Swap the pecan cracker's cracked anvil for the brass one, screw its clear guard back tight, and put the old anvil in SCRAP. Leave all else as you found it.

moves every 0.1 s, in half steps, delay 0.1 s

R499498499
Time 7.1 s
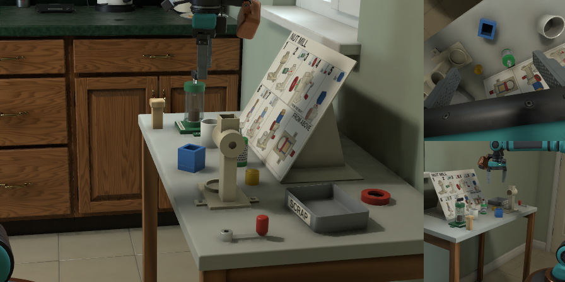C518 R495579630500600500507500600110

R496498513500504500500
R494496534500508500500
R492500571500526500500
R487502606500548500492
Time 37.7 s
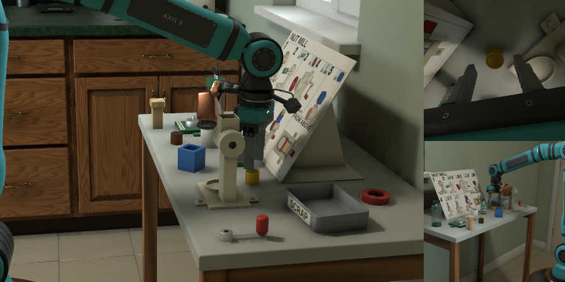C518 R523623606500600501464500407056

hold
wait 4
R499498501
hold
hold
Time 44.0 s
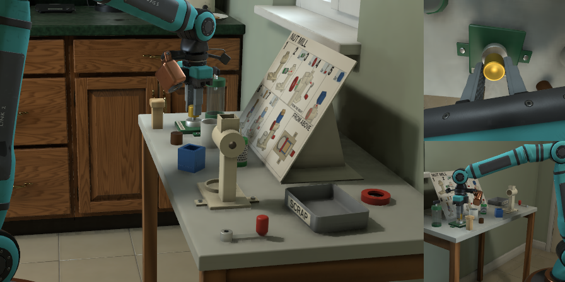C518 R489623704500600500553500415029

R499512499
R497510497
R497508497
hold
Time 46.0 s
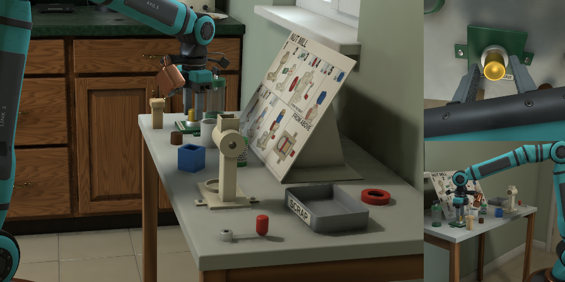C518 R489625704500600500553500415046

R500454500
R501420504
R506394511500502500512
R517378534500504500500
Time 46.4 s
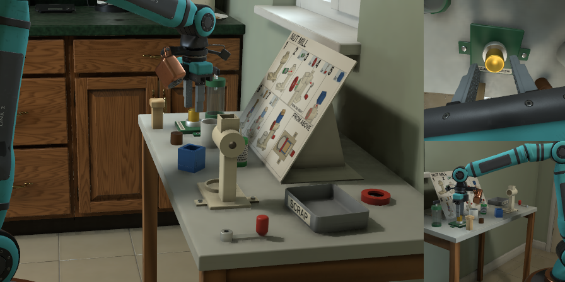C518 R489615705500600500553500415054

R528376557500504500519
R542392585500504500500
R551410605500504500500
R554434610
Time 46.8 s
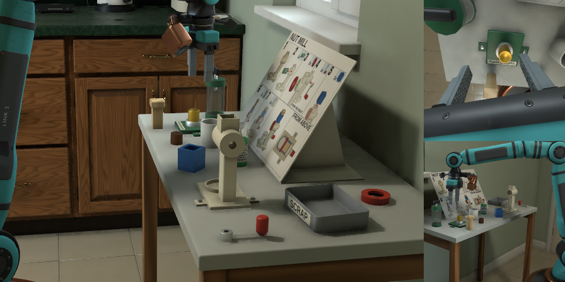C518 R494599714500600499551500414073

R552456606
R541482583503502500500
R530500558503502500503
R514508531
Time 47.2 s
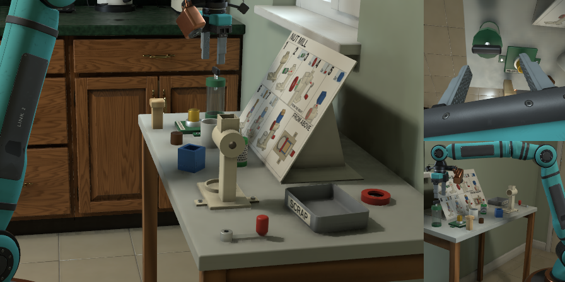C518 R502592731500600499550500413073

hold
hold
R500498500
hold
hold
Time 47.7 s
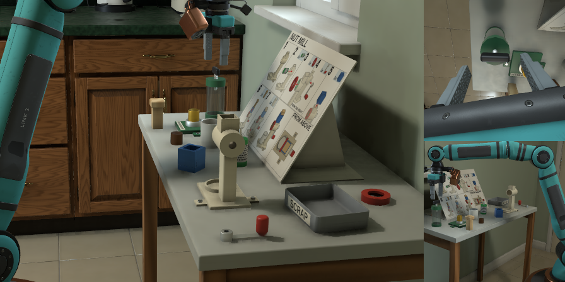C518 R503593733500600500549500413076

hold
hold
R497522497500500500496
R497548497500500500494
R497584497
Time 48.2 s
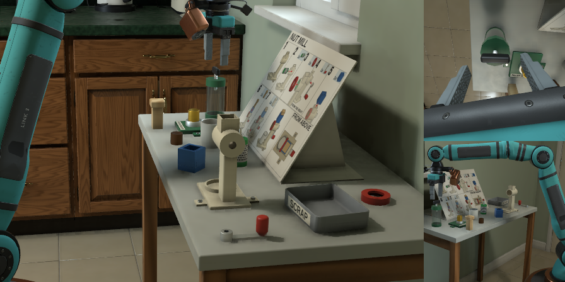C518 R503595733500600500549500413070

R497600497
R499596499
R499576499
R499544499
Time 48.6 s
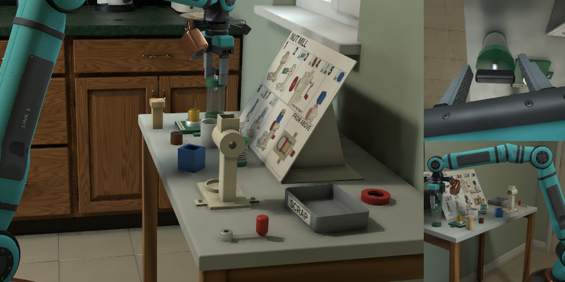C518 R503611733500600500549500413070

R497520497500500500476
hold
hold
hold
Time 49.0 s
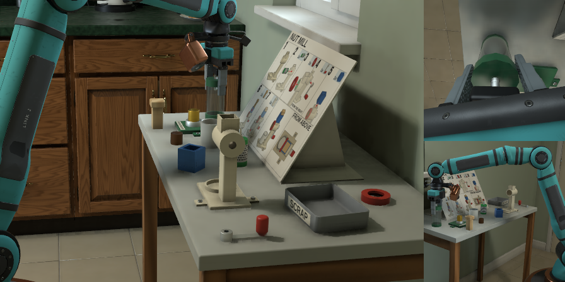C518 R503615733500600500549500413053

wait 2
R499478499
R499458499
R499434499
R499426499
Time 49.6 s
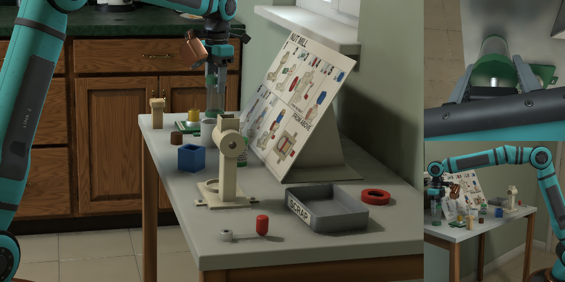C518 R503612733499600500549500413054

R497442497
hold
hold
hold
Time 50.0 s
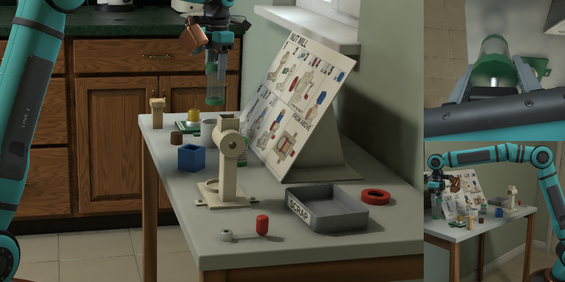C518 R503604733499600500549500413054

hold
R490488484
R480480466
R467472436501502499500
R455466412501504499500
R446464393500506500500
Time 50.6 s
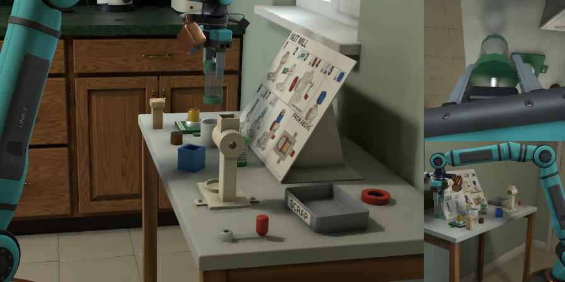C518 R500601727500600500549500413054

R441466384499506499500
R445478394497506500500
R453494411
R469520441499504501500
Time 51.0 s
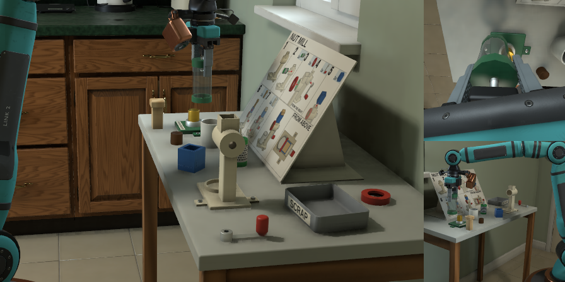C518 R492597710500600500546500411054

R483540466
R492548486
R496544496
R497528497
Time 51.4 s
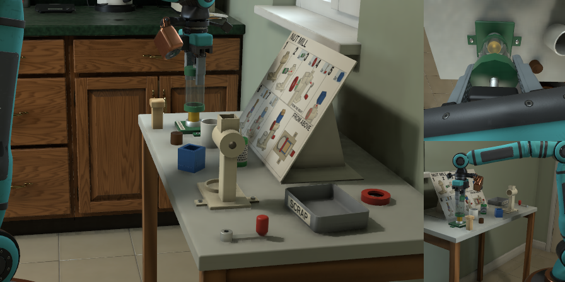C518 R489602704500600500545500411054

hold
hold
hold
hold
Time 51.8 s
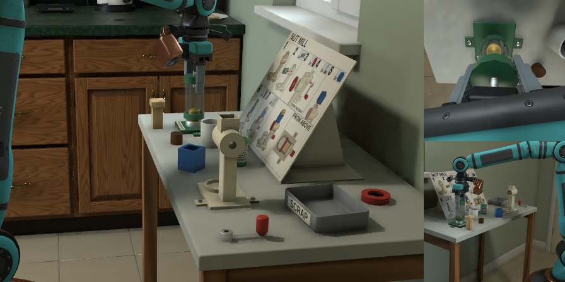C518 R489606704500600500545500411054

R497498500
R497502500
R499506501
R499508501
R497510500
R497508500
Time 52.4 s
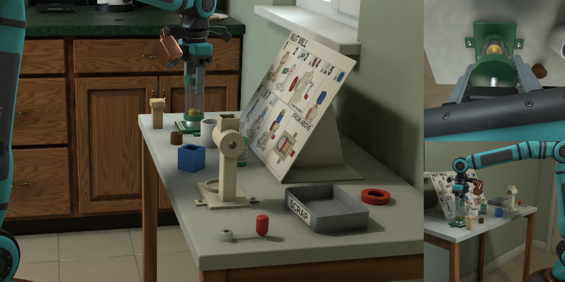C518 R489608704500600500545500411054

R497508497
R499508499
R499506499
hold
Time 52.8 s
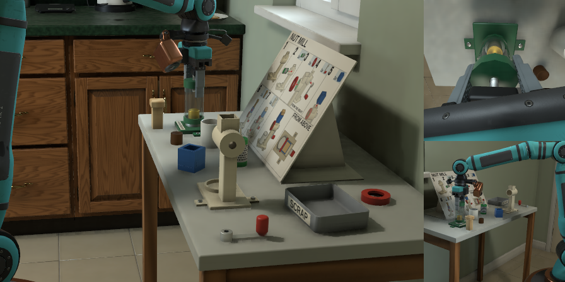C518 R489610704500600500545500411054

hold
R497498500500522500500
R497498500501550499500
R497498500501588499500
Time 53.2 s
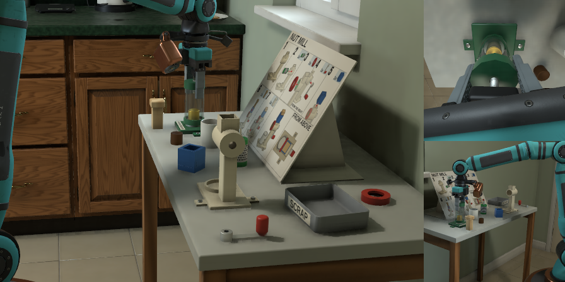C518 R489610704500600500540500408054

R497500500500614500500
R497500500500632500500
R497500500500640500500
R497500500500642500500
